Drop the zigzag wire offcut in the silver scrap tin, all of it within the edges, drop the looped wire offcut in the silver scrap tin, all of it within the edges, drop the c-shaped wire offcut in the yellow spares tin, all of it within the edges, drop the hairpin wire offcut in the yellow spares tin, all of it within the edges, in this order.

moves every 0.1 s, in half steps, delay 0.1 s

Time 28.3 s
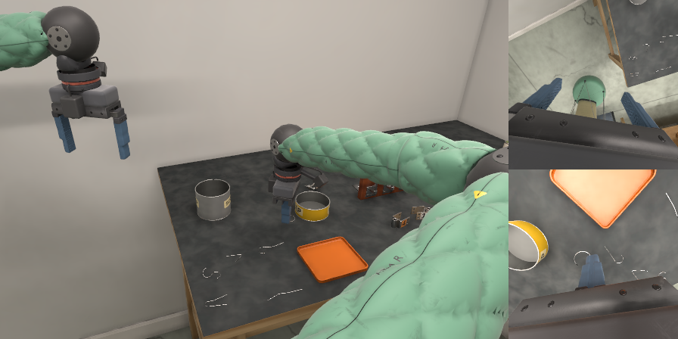C528 R521644445500600499472499404000e572556333 L423580410500600500597500475110e298541402

R558496586503488499500e456534562
R558502586501486498500e447538569
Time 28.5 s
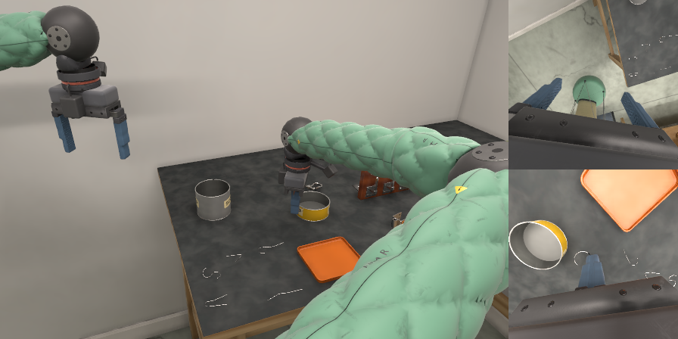C528 R527643454499600499477499403000e569558338 L423580410500600500597500475110e298541402

R554522578501486498500e446546568
R545540566501488498500
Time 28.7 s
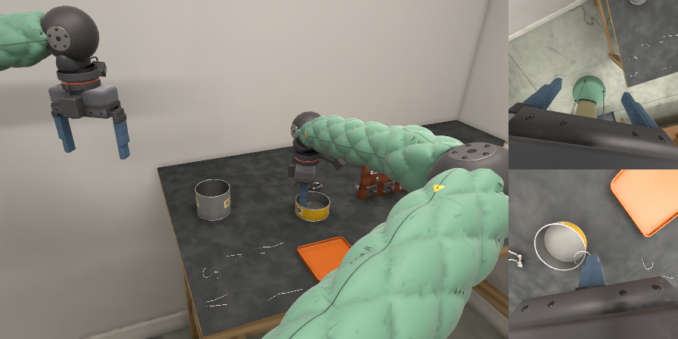C528 R534644464499600499481499402000e565560343 L423580410500600500597500475110e298541402

R530554543
R514552520503496499500
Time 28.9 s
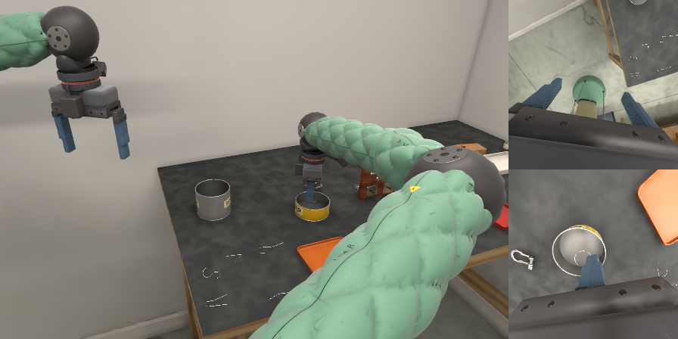C528 R539648471499600499486499401000e561565349 L423580411500600500597500475110e298541402

R505530503
R499508497
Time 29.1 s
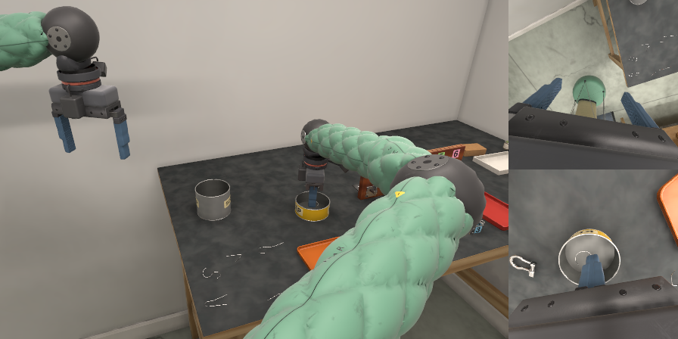C528 R541654474499600499487499401000e559569351 L423580411500600500597500475110e298541402

R498496496501500498500
hold
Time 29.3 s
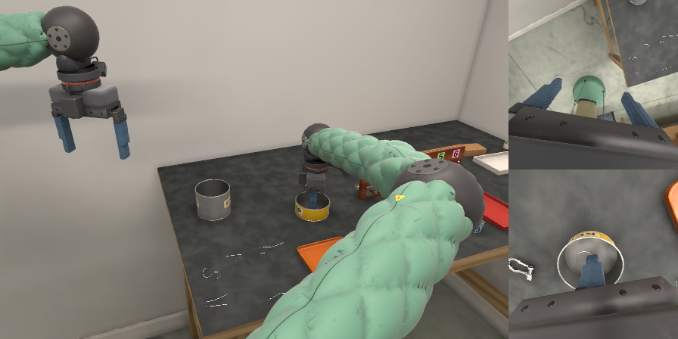C528 R541656474499600500488500401000e559569351 L423580410500600500597500475110e298540402

R498496499
hold
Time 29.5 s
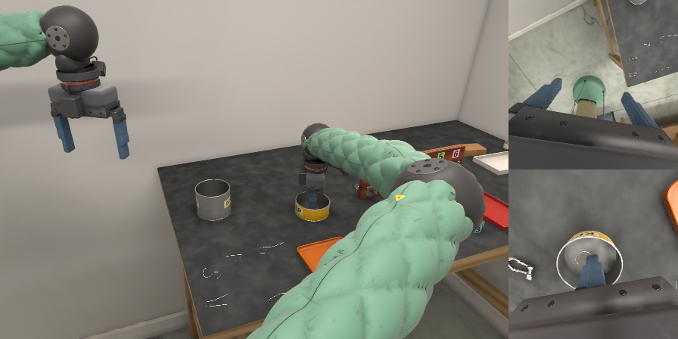C528 R541656474500600500488500401000e559569351 L423580410500600500597500475110e298541402

hold
R498494499
